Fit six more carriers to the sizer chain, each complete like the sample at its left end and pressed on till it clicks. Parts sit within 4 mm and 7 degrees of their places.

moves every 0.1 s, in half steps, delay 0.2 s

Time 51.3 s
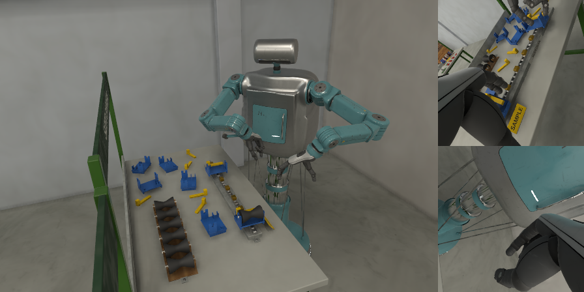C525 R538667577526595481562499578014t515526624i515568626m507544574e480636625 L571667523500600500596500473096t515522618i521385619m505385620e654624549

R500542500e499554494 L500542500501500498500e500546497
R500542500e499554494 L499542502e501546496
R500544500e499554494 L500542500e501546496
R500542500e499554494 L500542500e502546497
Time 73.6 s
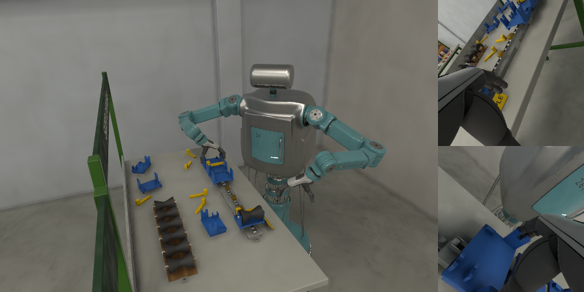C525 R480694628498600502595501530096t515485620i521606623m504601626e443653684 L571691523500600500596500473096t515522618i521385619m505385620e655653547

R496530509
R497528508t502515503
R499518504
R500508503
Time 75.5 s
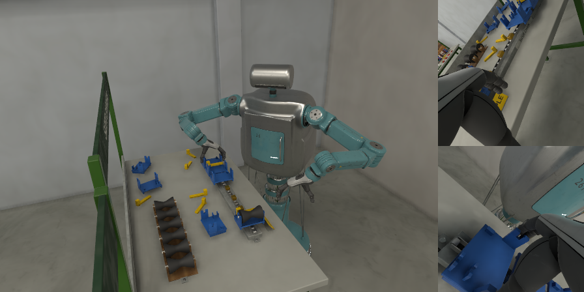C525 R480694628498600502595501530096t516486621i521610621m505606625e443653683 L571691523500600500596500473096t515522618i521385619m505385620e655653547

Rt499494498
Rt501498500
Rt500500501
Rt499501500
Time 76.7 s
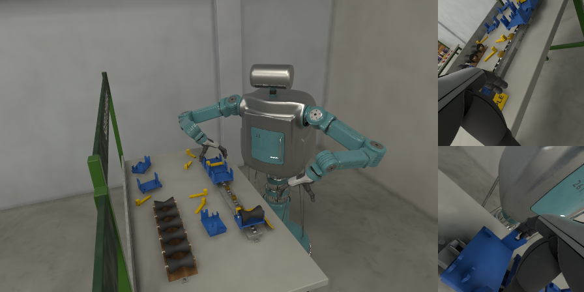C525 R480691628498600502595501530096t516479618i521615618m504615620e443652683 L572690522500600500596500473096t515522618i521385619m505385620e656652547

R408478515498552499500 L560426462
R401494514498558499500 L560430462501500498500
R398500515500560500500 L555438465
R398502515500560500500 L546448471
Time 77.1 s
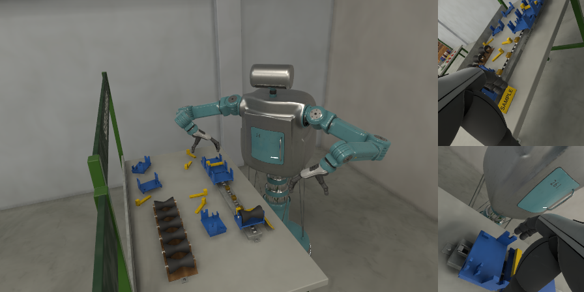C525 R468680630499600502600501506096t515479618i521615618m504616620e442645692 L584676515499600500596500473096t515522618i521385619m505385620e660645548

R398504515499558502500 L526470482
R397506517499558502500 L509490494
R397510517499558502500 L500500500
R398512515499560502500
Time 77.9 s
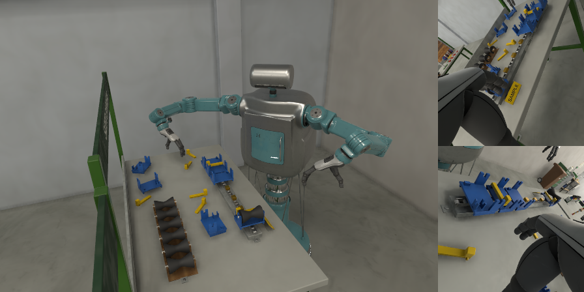C525 R425683636501600501569500428096t515479618i521615618m504616620e446637707 L593665509500600500596500473096t515522618i521385619m505385620e660642547

R399514513499558502500e495500489
R399514513500558503500
R401512514500558503500
R405514512500556503500
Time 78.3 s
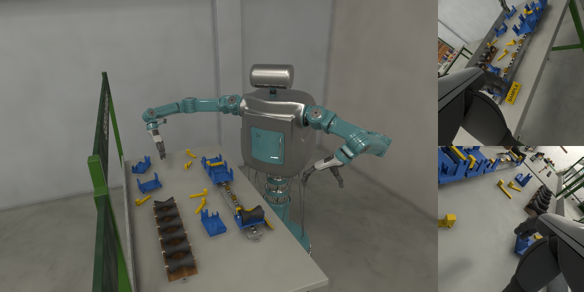C525 R404686639501600500533500406096t515479618i521615618m504616620e446638706 L593665509500600500596500473096t515522618i521385619m505385620e660642547

R414510509499550502500
R431508507499542502500
R459504502500524503500
R486502499502508501500
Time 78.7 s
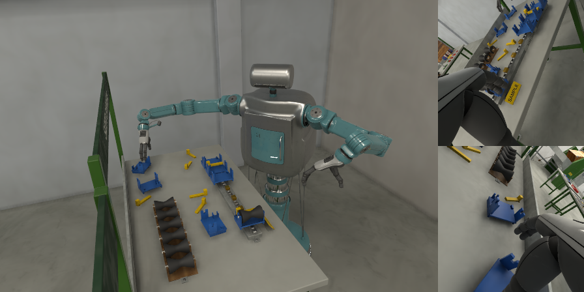C525 R384688643501600500494500400096t515479618i521615618m504616620e444640701 L593665509500600500596500473096t515522618i521385619m505385620e660642547

hold
hold
R500530500
R502558501t500502501i500499501m500497502
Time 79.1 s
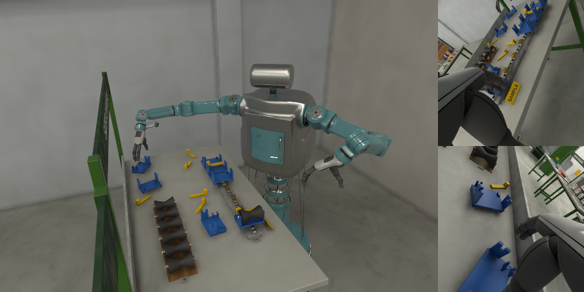C525 R379689643500600500483500401096t515479618i521615618m504616620e443641698 L593665509500600500596500473096t515522618i521385619m505385620e660642547

R500564500t500504503i500497503m500495503
R500550500i500496503
R501538498i500494504m500495503
R500528500t500506503i500492504m500495503
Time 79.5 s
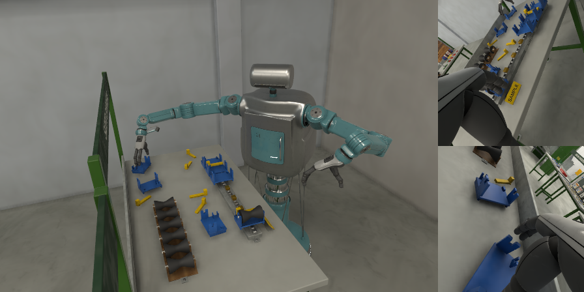C525 R379697643500600500483500401096t515480619i521614619m504613621e444644697 L593665509500600500596500473096t515522618i521385619m505385620e660642547

R500516500i500497501m500495502
Rt500502500m500495501
Rm500495501
Rt501504501m500494500
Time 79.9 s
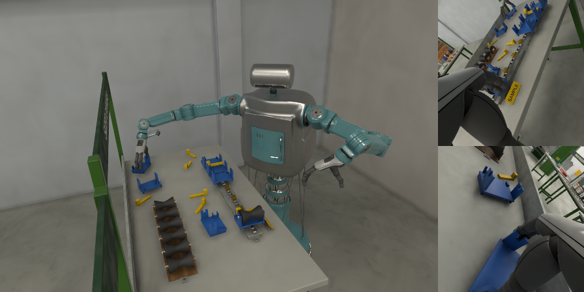C525 R379702643500600500483499401096t514480620i521613621m504607625e444646696 L593665509500600500596500473096t515522618i521385619m505385620e660642547

Rm500495500
Rt500501500m500495500
Ri500496501m499500500
Rt500506502i500491503m500498500
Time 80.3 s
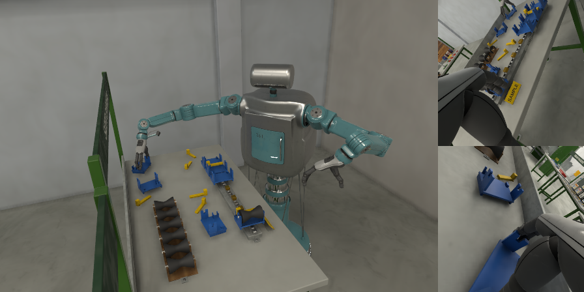C525 R379702642500600499483499401096t515482620i521611622m505600625e444646696 L593665509500600500596500473096t515522618i521385619m505385620e660642547

Rt500511503i500489504m500497500
Rt500514504i500488504m500496500
hold
R504496501503502500500t500511503m500496501
R515464493503504500500
R533440475502508501500
R562432451500514500500
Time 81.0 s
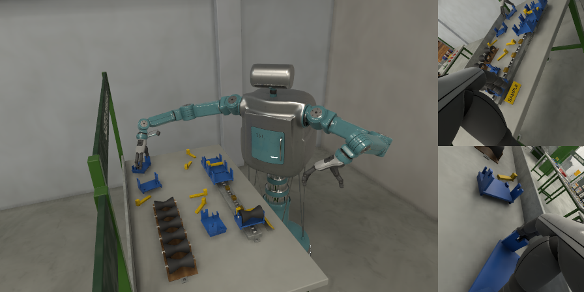C525 R379702643500600500483500402096t515484621i521610623m504600625e444646697 L593665509500600500596500473096t515522618i521385619m505385620e660642547

R584442435500520500500
R590446430498522499500
R593452426498522499500
R595460423498522499500
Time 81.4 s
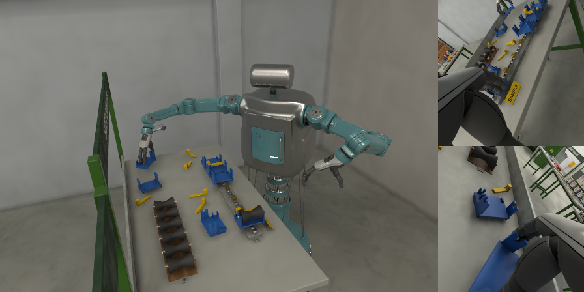C525 R390690634499600501473501404096t515484621i521609623m504599626e446638706 L593665509500600500596500473096t515522618i521385619m505385620e660642547

R598468423498524499500
R598478423498524499500
R598482423498524499500e483518455
R599484421498524499500
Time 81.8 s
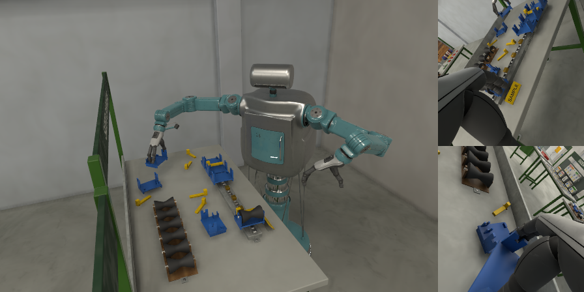C525 R410681619499600501458500409096t515484621i521609623m504600626e446637707 L593665509500600500596500473096t515522618i521385619m505385620e660642547

R597484420498524499500
R599486421498524499500
R598486423498524499500
R598484423500524500500
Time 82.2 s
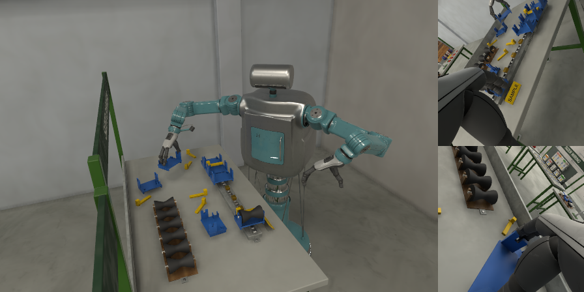C525 R430678602499600500443499418096t515484621i521609623m504600626e442642695 L593665509500600500596500473096t515522618i521385619m505385620e659642547

R599484421500524500500e506518361
R599484421500524500500e519510358
R598488423500524500500e532500360
R601494422500524500500e537474367
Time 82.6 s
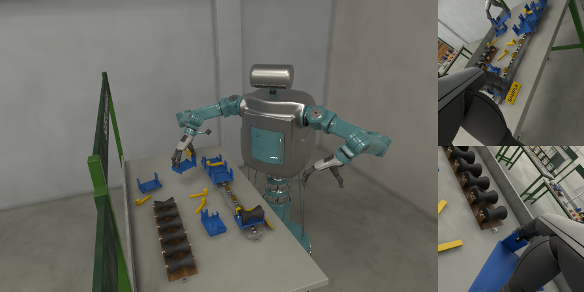C525 R451675586500600499430499429096t515484621i521609623m504600626e441648669 L593665509500600500596500473096t515522618i521385619m505385620e659642547

R601496422500522500500e544446374
R599498421500522500500e554430381
R598504423498524499500e568426389
R597514424498524499500e583428395
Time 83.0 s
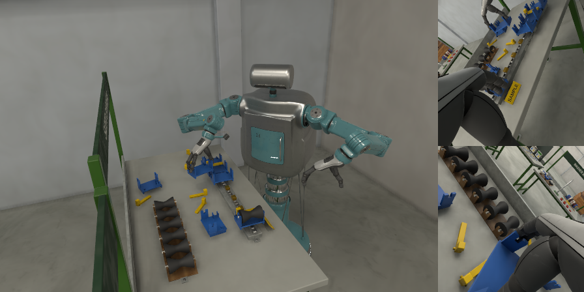C525 R472673570499600500419499442096t515484621i521609623m504600626e449643641 L593665509500600500596500473096t515522618i521385619m505385620e659642547

R593528426498522499500e592438406
R589542429497522500500e601472415
R580548437497520500500e598506430
R572544446500516500500e592528445
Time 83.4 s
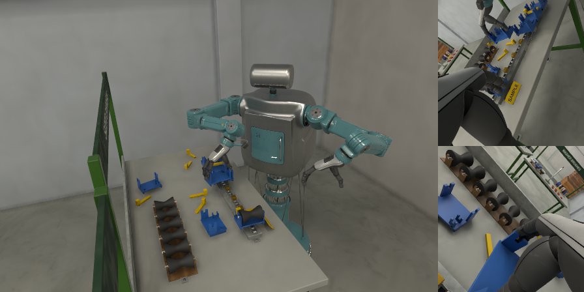C525 R491676554499600500410499457096t515484621i521609623m504600626e465629619 L593665509500600500596500473096t515522618i521385619m505385620e660642547

R550532462500510500500e567532465
R525516483
hold
R497498500498500499500
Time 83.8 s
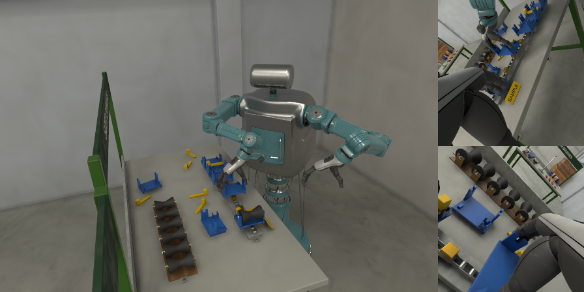C525 R506685542499600500405498468096t515484621i521609623m504600626e484632607 L593665509500600500596500473096t515522618i521385619m505385620e660642547

hold
R500502500
R500510503498500499500
R498516503
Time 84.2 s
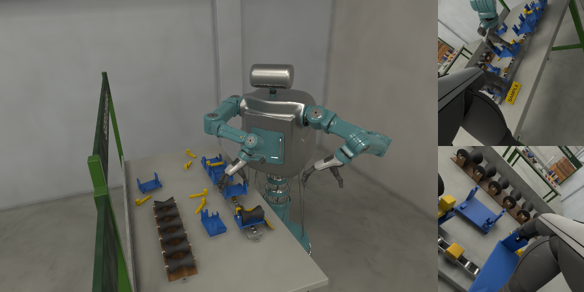C525 R506685542499600499405499468096t515484621i521609623m504600626e484633607 L593665509500600500596500473096t515522618i521385619m505385620e660642547

R498518503498500499500
R499516502
R500512500
R501512498
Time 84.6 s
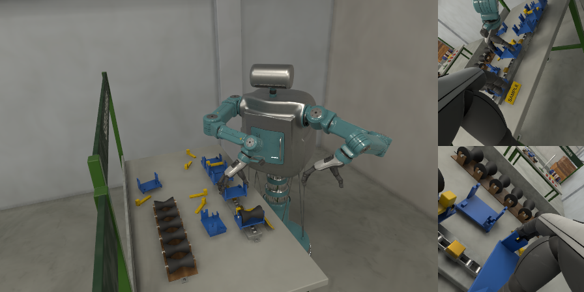C525 R506689542500600498405499468096t515484621i521609623m504600626e483635607 L593665509500600500596500473096t515522618i521385619m505385620e660642547

R501516498
R500522500
hold
R500504500
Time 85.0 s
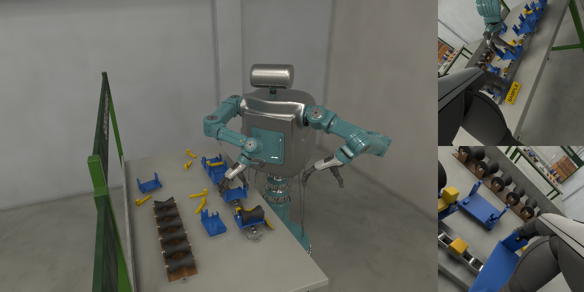C525 R506692542500600498405499468096t515484621i521609623m504600626e484637607 L593665509500600500596500473096t515522618i521385619m505385620e660642547

hold
hold
R498514503t499517504i499487504m500494500
R498522506t499519504i499485504m500493500
R497528508t499520504
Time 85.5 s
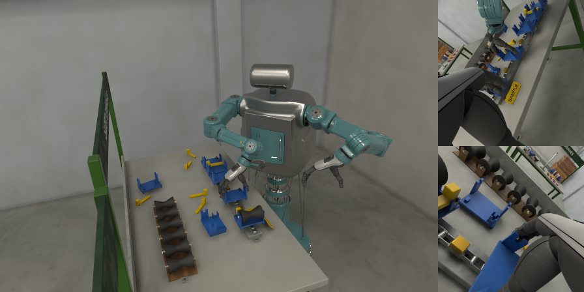C525 R506693542500600497405499468096t515484621i521609623m504600626e484637607 L593665509500600500596500473096t515522618i521385619m505385620e660642547

R496532509t500520504i499483505
R496532509
R497530508
R496522505
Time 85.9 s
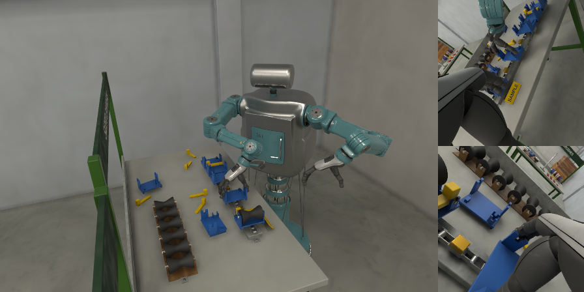C525 R506693542500600496405499468096t517484621i522609623m505599626e483638608 L593665509500600500596500473096t515522618i521385619m505385620e660642547

R499510502
R500502500
R500494497
R498492499
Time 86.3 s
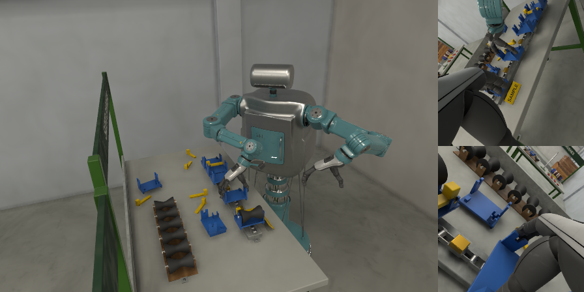C525 R506693542500600497405499468096t517484621i522608623m505599626e483638607 L593665509500600500596500473096t515522618i521385619m505385620e660642547

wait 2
Rt500510503i500492503m500497500
Rt500501500i500501500m500501500
Rt500499499
Rt500499499i500502499m500502500
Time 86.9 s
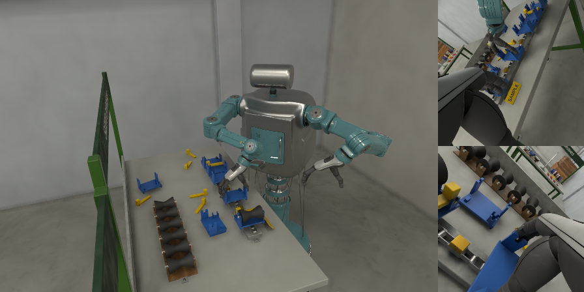C525 R506693542500600498405499468096t516483621i522608623m504599626e484638607 L593665509500600500596500473096t515522618i521385619m505385620e660642547

R500496500t500499499i500503498m500502500
Rt500498499i500504498m500503500
Rt500494496i500510493m500512496
Rt498493496i500513492m500513495
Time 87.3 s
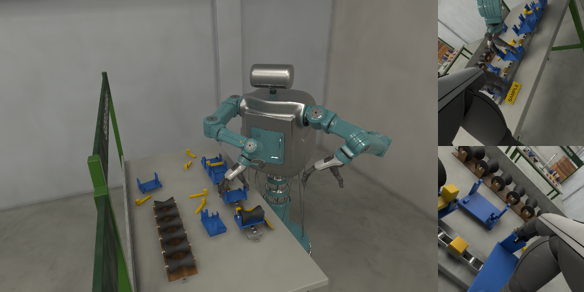C525 R506692542499600497405499468096t516481619i521609623m504601626e484637607 L593665509500600500596500473096t515522618i521385619m505385620e660642547

Rt498497498i500506495m500511495
Rt500501500i500500499
Rt501504502i500496502
hold
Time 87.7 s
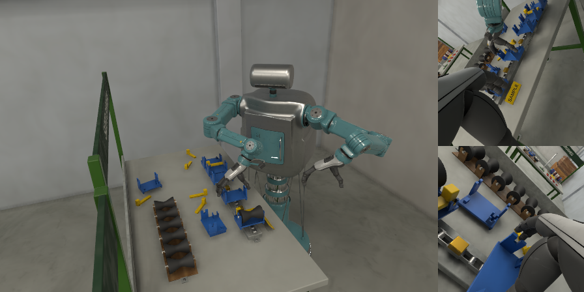C525 R506692542500600498405499468096t515475616i521618617m504614621e484637607 L593665509500600500596500473096t515522618i521385619m505385620e660642547

Rt501501501
hold
hold
R497466500t499500500e494476501
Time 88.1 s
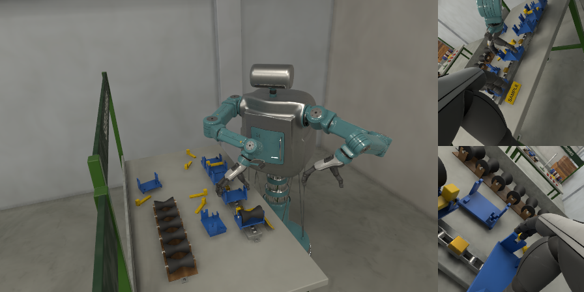C525 R506692542500600498405499468096t516479618i521615619m504615620e484637607 L593665509500600500596500473096t515522618i521385619m505385620e660642547

R489434505e486458505
R456438520500498500500e454462523
R420464539501494498500e420478546
R395486550501492498500e401488564
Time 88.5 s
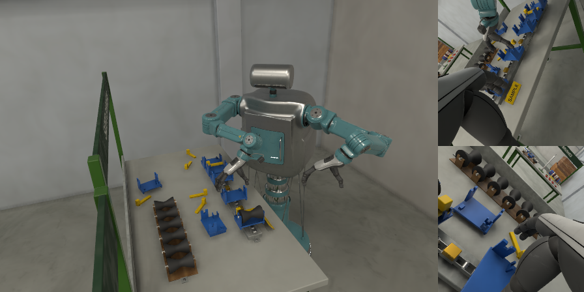C525 R505683543500600497405499468096t515479618i521615619m504615620e482633608 L593665509500600500596500473096t515522618i521385619m505385620e660642547

R388496552502492501500e404492574
R388502552502492501500e415498579
R388506552503492500500e422500584
R389510555501494498500e430502590
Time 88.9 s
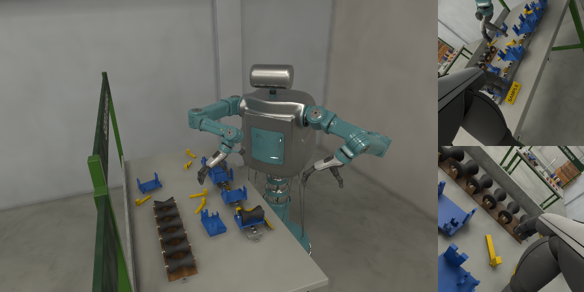C525 R483681553500600498407499463096t515479618i521615619m504615620e464630620 L593665509500600500596500473096t515522618i521385619m505385620e659643547

R389512555502494501500e439504591
R388510552502492501500e448502593
R390512553502492501500e456504592
R388510552500492500500e464504590
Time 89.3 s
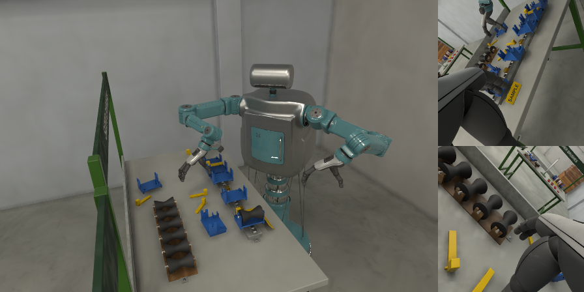C525 R457683566500600499410499457096t515479618i521615619m504615620e447630643 L593665509500600500596500473096t515522618i521385619m505385620e660642547

R388510552500492500500e473504589
R388510552500492500500e479506584
R388510552500492500500e485504578
R388512552502494501500
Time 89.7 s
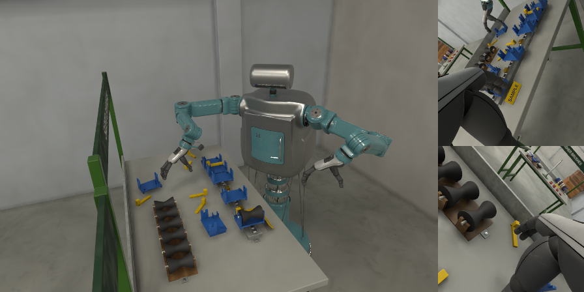C525 R434685577500600499412500452096t515479618i521615619m504615620e441631661 L593665509500600500596500473096t515522618i521385619m505385620e660642547

R390510553502494501500
R392510553500492500500
R395510550500492500500
R406508545500494500500
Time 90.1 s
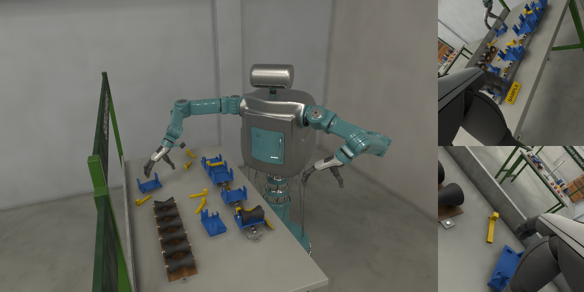C525 R414687587500600500415500448096t515479618i521615619m504615620e440632671 L593665509500600500596500473096t515522618i521385619m505385620e660642547

R423508538500496500500e500498517
R455504522
R484500505500498503500
hold
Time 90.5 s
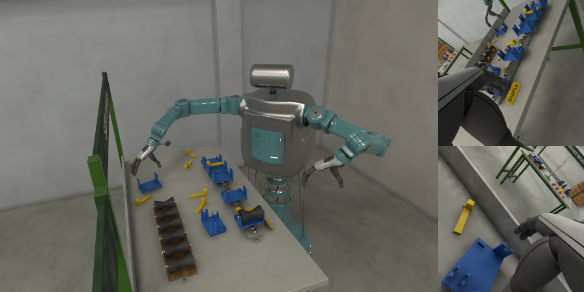C525 R395689596501600500417500444096t515479618i521615619m504615620e439633678 L593665509500600500596500473096t515522618i521385619m505385620e660642547

hold
hold
R502530501
R502558501t500502501i500498501m500497502
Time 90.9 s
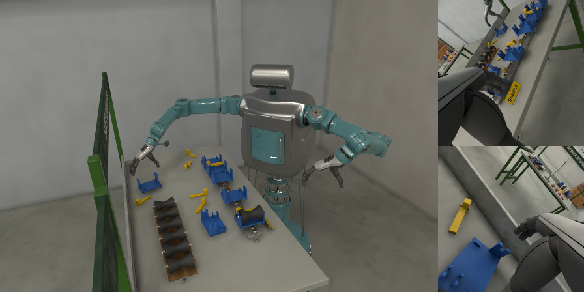C525 R395688595500600500417500444096t515479618i521615619m504615620e439633678 L593665509500600500596500473096t515522618i521385619m505385620e660642547

R502564501t500504502i500496503m500495503
R501550498t500504502m500495503
R501538498i500496503m500495503
R500528500t500505502i500494503m500495502
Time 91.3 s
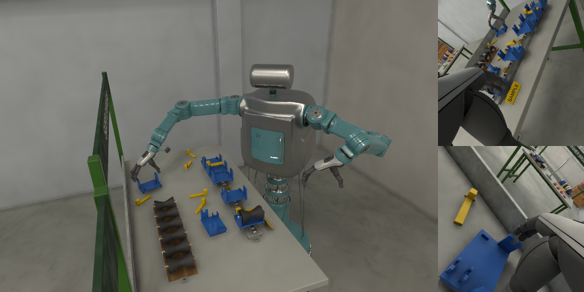C525 R395698596500600500417500444096t515481619i521613620m504612622e439636677 L593665509500600500596500473096t515522618i521385619m505385620e660642547

R499516502t500504503m500495502
Rt500499500i500498501m500495501
Rm500496500
Rm500495500
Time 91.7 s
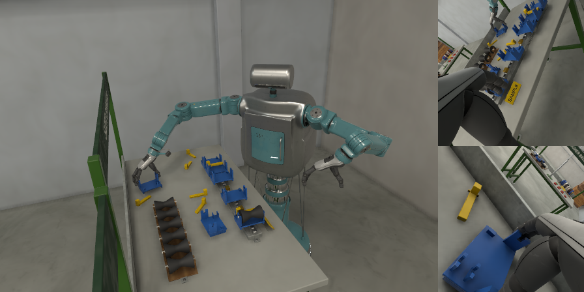C525 R395702595499600500417499444096t514480620i521611622m504606625e440638676 L593665509500600500596500473096t515522618i521385619m505385620e660642547

Rm500495500
Rt501507502i500495502m500499500
Rt500512505i500492503m500498501
Rt500515506i499490504m500497501
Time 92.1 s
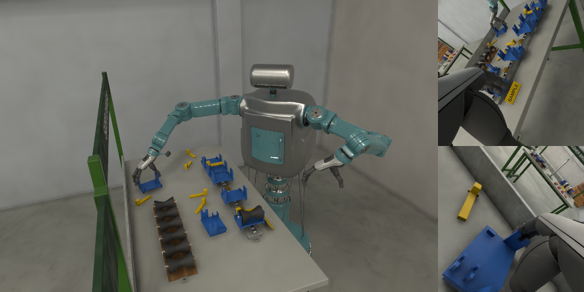C525 R395703595499600500417499444096t515480619i522611622m504602625e440638677 L593665509500600500596500473096t515522618i521385619m505385620e660642547

R502508501501500498500t500516506i499489504m500495501
hold
Rt502519506
R502490501500498500500m500496500
R506458499500496500500
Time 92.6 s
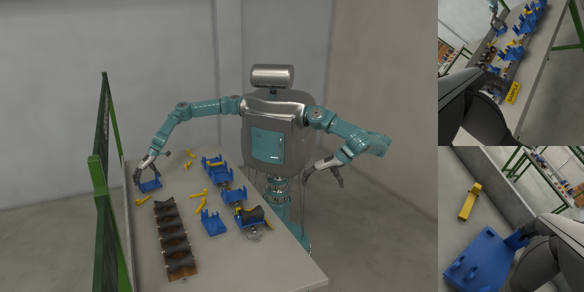C525 R395702595500600500417500444096t513479619i521612621m504602626e440638677 L593665509500600500596500473096t515522618i521385619m505385620e660642547

R519432494500486500500t501515505m500495500
R541430488500468500500
R559446483500454500500e500476520
R567464479500446500500
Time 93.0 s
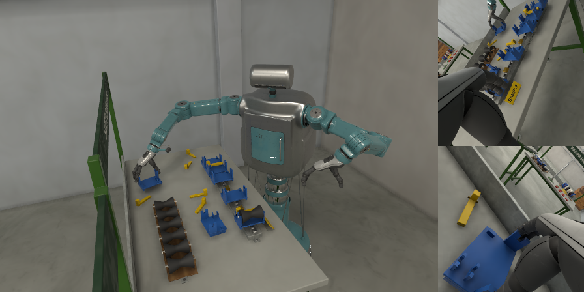C525 R397695595500600500420500440096t515482621i521612622m504602625e440636679 L593665509500600500596500473096t515522618i521385619m505385620e659642547

R572474478500444500500
R574480477501444498500
R572480478501444498500t499517505
R572480478500442500500
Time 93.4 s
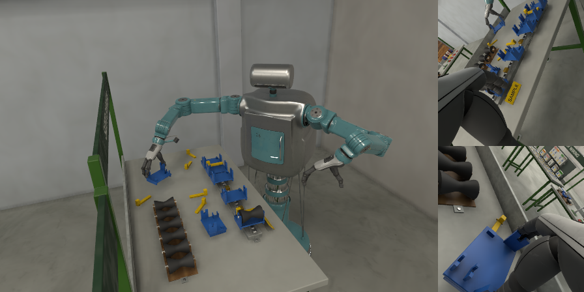C525 R410687591499600500447499415096t515480620i521612622m504602625e440632682 L593665509500600500596500473096t515522618i521385619m505385620e660642547

R574480480500442500500
R575480478500442500500
R574480477500442500500
R572478478500444500500e498492472
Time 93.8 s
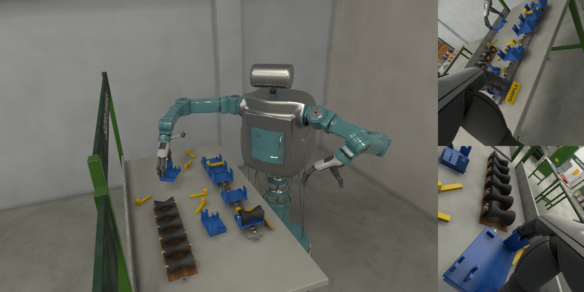C525 R425683587499600500485500401096t514483621i521611622m504602625e440632682 L593665509500600500596500473096t515522618i521385619m505385620e660642547

R572480478501444498500
R572478478501444498500t500513504i499487504m501495501
R572480478498442499500
R572480478498442499500
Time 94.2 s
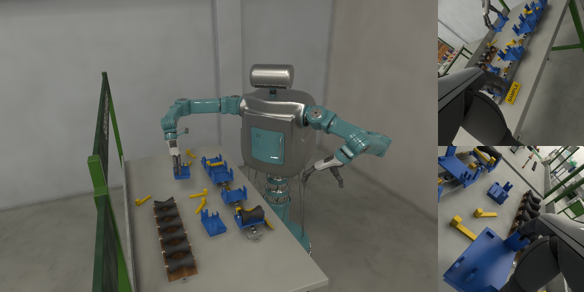C525 R442678581499600500531500405096t514483621i521611622m504602625e439631673 L593665509500600500596500473096t515522618i521385619m505385620e659642547

R572482478500444500500
R572486478500444500500e509496440
R574494480500442500500e513498435
R575498478501442498500e518502431
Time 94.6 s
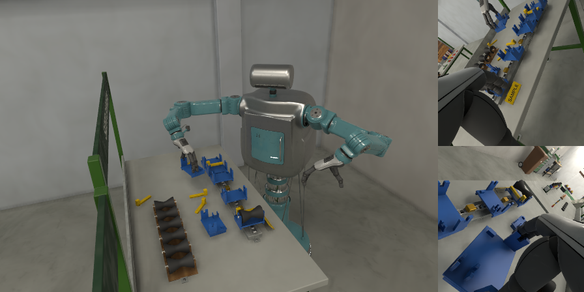C525 R456674577500600499563500422096t514482621i521609623m504602626e440632665 L593665509500600500596500473096t515522618i521385619m505385620e660642547

R574500477501442498500e523504428
R574500477500444500500
R574500480500444500500
R574500480500442500500
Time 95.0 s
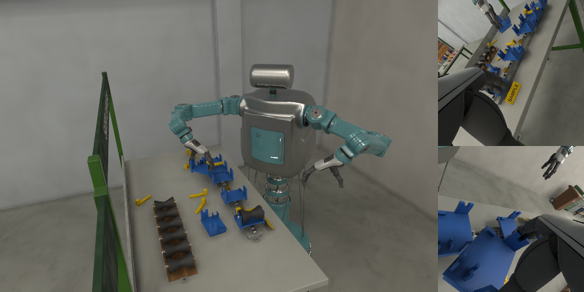C525 R473673572500600499591499459096t514482621i521609623m504602626e445632647 L593665509500600500596500473096t515522618i521385619m505385620e660642547

R574498477500442500500
R574498477500444500500
R571508480500446500500e554498428
R566522481500450500500e557502435
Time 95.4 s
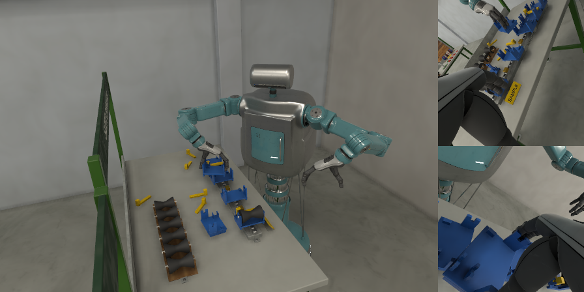C525 R489673567501600499600499500096t514482621i521609623m504602626e454633631 L593665509500600500596500473096t515522618i521385619m505385620e660642547

R549542486500462500500e545516451
R525564493500480500500e525530476
R506562499
R498532499
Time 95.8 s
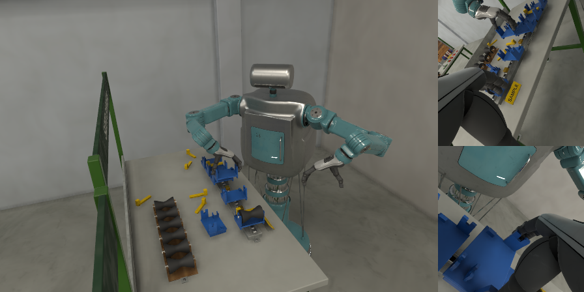C525 R500678564501600500596499529096t514482621i521609623m504602626e462634622 L593665509500600500596500473096t515522618i521385619m505385620e660642547

R500508500
Rt501513504m500494500
hold
hold
